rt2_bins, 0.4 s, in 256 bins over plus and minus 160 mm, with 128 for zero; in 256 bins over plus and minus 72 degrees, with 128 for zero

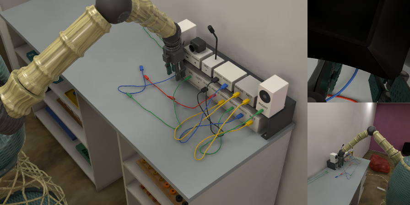R 844 -239 905, 12 -1 -99, -4 -100 0, 46. Base. Camera -214 -1402 2202, 45 57 -68, 76 -65 -4

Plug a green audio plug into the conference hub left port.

0 106 143 151 128 128 117 150 128 128 128
